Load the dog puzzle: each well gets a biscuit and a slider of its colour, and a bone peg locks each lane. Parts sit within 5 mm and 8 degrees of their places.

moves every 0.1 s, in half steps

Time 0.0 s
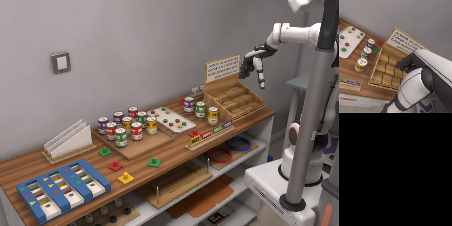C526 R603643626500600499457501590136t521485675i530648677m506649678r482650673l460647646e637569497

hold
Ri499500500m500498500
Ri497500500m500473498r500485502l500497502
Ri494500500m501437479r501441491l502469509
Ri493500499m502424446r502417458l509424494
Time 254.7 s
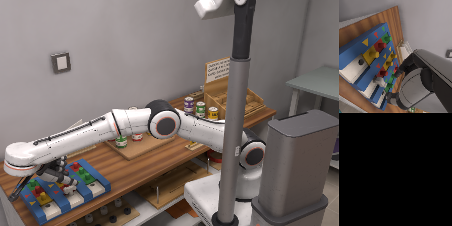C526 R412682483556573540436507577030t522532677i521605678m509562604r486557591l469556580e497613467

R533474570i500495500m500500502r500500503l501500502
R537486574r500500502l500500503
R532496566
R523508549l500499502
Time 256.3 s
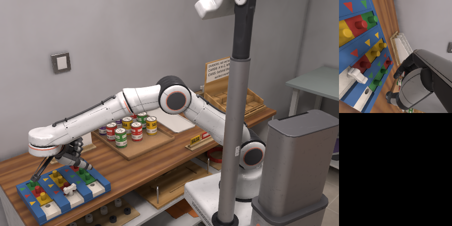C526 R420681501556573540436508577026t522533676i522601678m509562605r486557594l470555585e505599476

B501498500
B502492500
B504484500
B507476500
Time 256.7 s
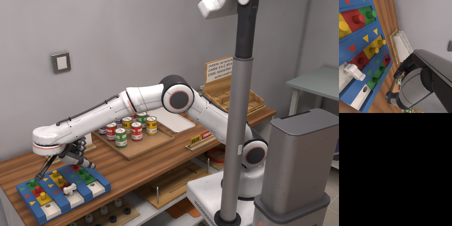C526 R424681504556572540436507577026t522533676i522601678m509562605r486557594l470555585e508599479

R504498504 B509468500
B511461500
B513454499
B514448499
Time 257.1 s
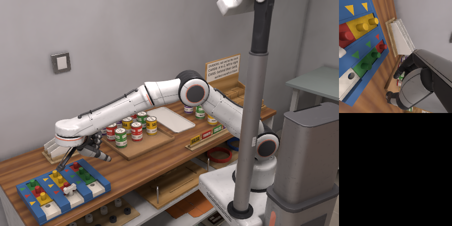C526 R438681517557572540437507577026t522533676i522601678m509562605r486557594l470555585e521598490

B516443499
B517440500
B518436500
B518434499
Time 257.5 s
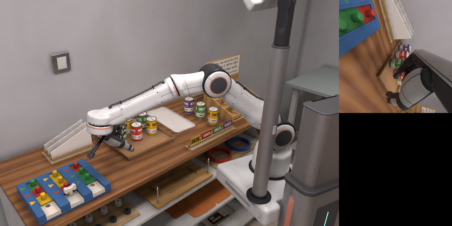C526 R459681536557572539437508577026t522533676i522601678m509562605r486557594l470555585e541598508

B518433499
B519432500
B518434500
B518436499
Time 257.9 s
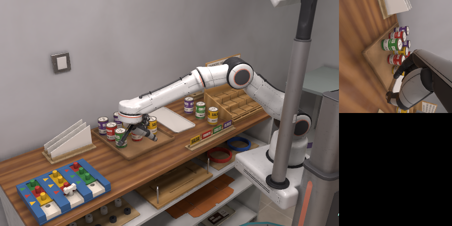C526 R482681556556573539437508577026t522533676i522601678m509562605r486557594l470555585e564599529

B517440499
B516442500
B515447500
B513454499
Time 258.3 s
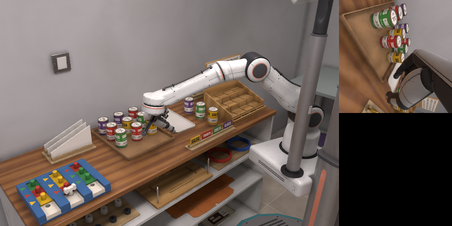C526 R501680573556573539437507577026t522533676i522601678m509562605r486557594l470555585e584599546

B511460499
B509467500
B507474500
B505482500
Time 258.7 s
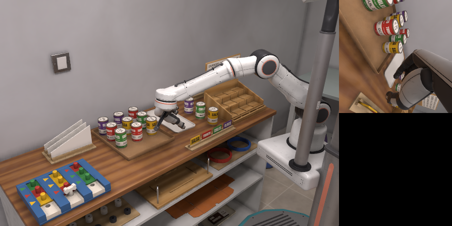C526 R512681583557573539437508577026t522533676i522601678m509562605r486557594l470555585e595599556

B503491500
hold
hold
hold
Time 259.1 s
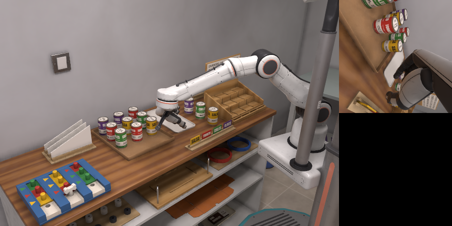C526 R512681583557573539437508577026t522533676i522601678m509562605r486557594l470555585e597599558

hold
R495492510
R487484521
R487480541498502500500
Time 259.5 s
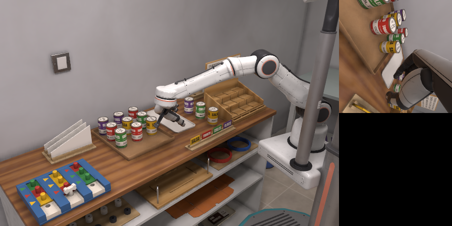C526 R510679586557573539437508577027t522533676i522601678m509562605r486557594l470555585e596599559

R494480563496504500500
R504478592496506500500
R512476613494508500500
R520478623494508500500
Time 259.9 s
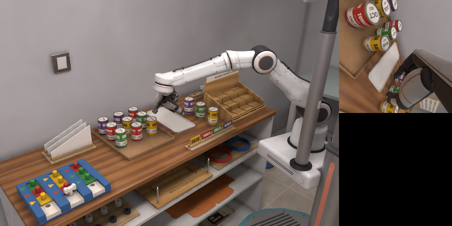C526 R511674607559574533441511580027t522533676i522601678m509562605r486557594l470555585e597597567

R524482621496506500500
R530484616496504500500
R534484618496504500500
R538484620498504500500
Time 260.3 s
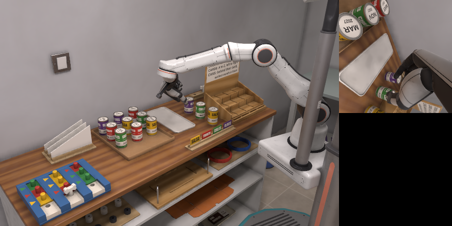C526 R517671633561575527445515582027t522533676i522601678m509562605r486557594l470555585e600593578

R538488616498504500500
R540490614498504502500
R544488615500504502500
R546488615500502500500
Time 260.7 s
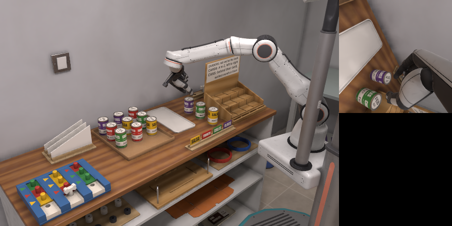C526 R526669658561575524447517583027t522533676i522601678m509562605r486557594l470555585e605591589

R546490613500500502500
R550490613495500514500
R556490615490500527500
R560488614484502535500
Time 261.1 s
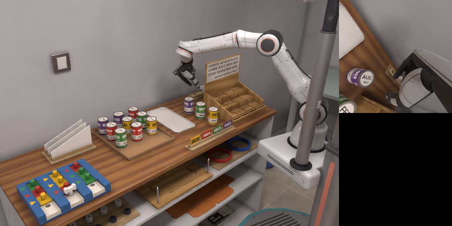C526 R536668683552583518446516583027t522533676i522601678m509562605r486557594l470555585e612588598

R562490612483502541500
R562492612483500545500
R564494612481498547500
R563498608483498545500
